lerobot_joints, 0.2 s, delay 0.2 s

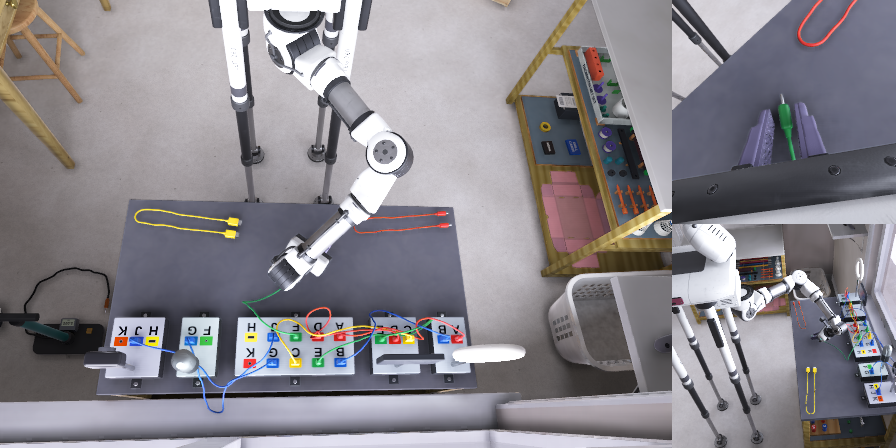R joints -37 92 123 95 -102 -104 -14, 615 69 798, -57 48 -67, 65 76 0, 24. Torso joints 666. Base. Camera 1049 -52 1980, -38 13 -92, 8 99 10
{"j1.pos": -37.3, "j2.pos": 92.4, "j3.pos": 122.6, "j4.pos": 94.6, "j5.pos": -102.3, "j6.pos": -103.9, "j7.pos": -13.8, "grip.pos": 22, "t1.pos": 665.7, "forward.pos": 0.0, "left.pos": 0.0, "turn_left.pos": 0.0}

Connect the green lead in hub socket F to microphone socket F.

{"j1.pos": -37.3, "j2.pos": 92.4, "j3.pos": 122.6, "j4.pos": 94.6, "j5.pos": -102.3, "j6.pos": -103.9, "j7.pos": -13.8, "grip.pos": 0, "t1.pos": 665.7, "forward.pos": 0.0, "left.pos": 0.0, "turn_left.pos": 0.0}
